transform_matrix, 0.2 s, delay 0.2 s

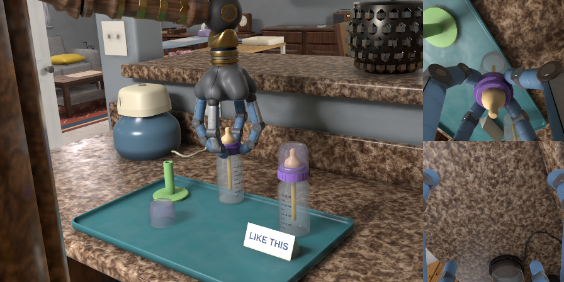R 579 -670 265, 0 0 -100, -5 -100 0, 195, tips 0 -110 179, 109 0 179, 0 109 179, -109 0 179. L 718 -36 134, -1 0 -100, 99 -15 -1, 50, tips 0 35 177, 34 -3 177, -6 -35 178, -35 2 177. Camera -291 -366 468, 90 33 -29, 33 -94 -6
right matrix: 0.999 -0.046 0.000 0.579 -0.046 -0.999 0.003 -0.670 0.000 -0.003 -1.000 0.265; gripper: 0.195; thumb: 0.000 -0.110 0.179; index: 0.109 0.000 0.179; middle: 0.000 0.109 0.179; ring: -0.109 0.000 0.179
left matrix: 0.151 0.988 -0.014 0.718 0.989 -0.151 0.002 -0.036 0.000 -0.014 -1.000 0.134; gripper: 0.050; thumb: 0.000 0.035 0.177; index: 0.034 -0.003 0.177; middle: -0.006 -0.035 0.178; ring: -0.035 0.002 0.177

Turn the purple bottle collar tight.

right matrix: 0.999 -0.047 -0.001 0.578 -0.047 -0.999 0.004 -0.670 -0.001 -0.004 -1.000 0.264
left matrix: 0.167 0.986 -0.002 0.719 0.986 -0.167 -0.004 -0.036 -0.004 -0.002 -1.000 0.131; gripper: 0.052; thumb: 0.000 0.036 0.177; index: 0.035 -0.003 0.177; middle: -0.006 -0.036 0.178; ring: -0.036 0.002 0.177
